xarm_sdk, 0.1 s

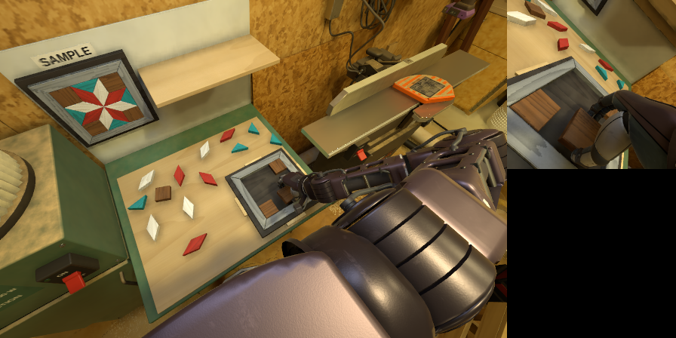R 308 -303 78, 0 0 -100, 100 5 0, 48, tips 13 8 105, 20 68 105, 5 69 105, -8 35 48, -18 34 43. Base. Head -32 58. Camera 108 -40 726, 45 -28 -85, -53 -85 0
arm.set_servo_cartesian([307.8, -302.8, 77.7, -179.9, 0.0, 93.1])
arm.set_gripper_position(511)
arm.move_thumb(12.8, 7.5, 104.6)
arm.move_index(19.6, 68.5, 105.4)
arm.move_middle(5.4, 68.7, 105.1)
arm.move_ring(-8.1, 34.5, 47.7)
arm.move_little(-18.0, 34.1, 43.4)
base.move(0.0, 0.0, 0.0)
head.move(-31.9, 58.1)

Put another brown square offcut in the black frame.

arm.set_servo_cartesian([306.8, -343.7, 69.8, -180.1, 0.3, 90.2])
arm.set_gripper_position(357)
arm.move_thumb(13.5, 23.9, 103.1)
arm.move_index(18.9, 59.8, 104.4)
arm.move_middle(5.2, 60.1, 103.4)
arm.move_ring(-8.2, 34.7, 47.5)
arm.move_little(-17.8, 34.2, 43.4)
base.move(0.1, 0.0, 0.0)
